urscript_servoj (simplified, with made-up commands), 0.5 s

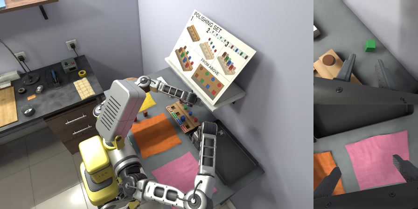R joints 132 48 -109 101 -61 98 -130, 408 -225 968, 0 0 -100, 0 -100 0, 110. L joints 101 13 -99 68 -115 91 -87, 621 122 877, 48 38 -79, 62 -79 0, 43. Torso joints 237. Base. Camera 11 -500 1881, 30 55 -78, 88 -48 -1
right: servoj([2.3050, 0.8406, -1.9084, 1.7631, -1.0636, 1.7060, -2.2658])
right: rq_move(0)
left: servoj([1.7692, 0.2198, -1.7209, 1.1937, -2.0062, 1.5799, -1.5162])
left: rq_move(156)
set_torso([0.237])
set_base([0.000, 0.000, 0.0000])

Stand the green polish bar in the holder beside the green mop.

left: servoj([1.6752, 0.0043, -1.7208, 0.6156, -1.9734, 1.4973, -1.6766])
